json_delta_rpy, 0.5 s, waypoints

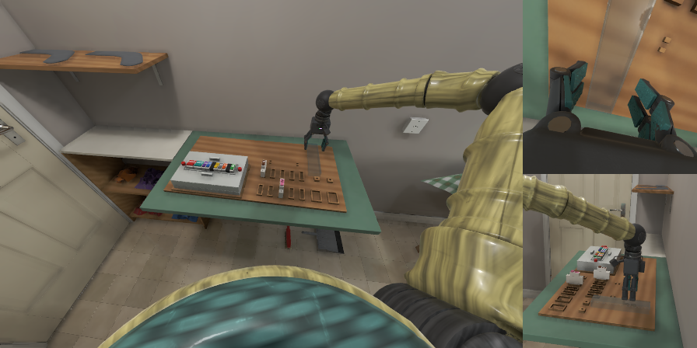R 785 -436 83, 0 0 -100, 35 94 0, 76. Base. Head -12 46. Camera 129 -18 628, 68 -14 -72, -21 -98 0

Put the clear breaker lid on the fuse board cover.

{"arm": {"position": {"x": -1.5, "y": -1.9, "z": -37.2}, "rotation": {"roll": 0.0, "pitch": 0.0, "yaw": 0.5}}, "base": {"forward": 0.1, "left": 0.0, "turn_left": 0.0}}
